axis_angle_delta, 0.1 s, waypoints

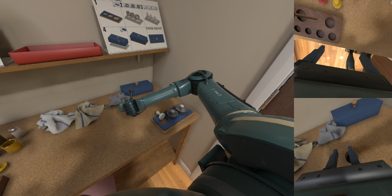R 575 -202 123, 79 -22 -58, -28 -96 -1, 32. L 388 319 258, 0 0 -100, 0 -100 0, 110. Base. Head -32 36. Camera 104 -46 520, 69 -43 -58, -52 -85 0

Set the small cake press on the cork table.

right position: 0.0 0.0 0.3; rotation: -0.56 0.39 -0.73 0.2
left position: 0.0 0.0 0.0
base: 0.0 0.0 0.0
head: 0.1 0.0
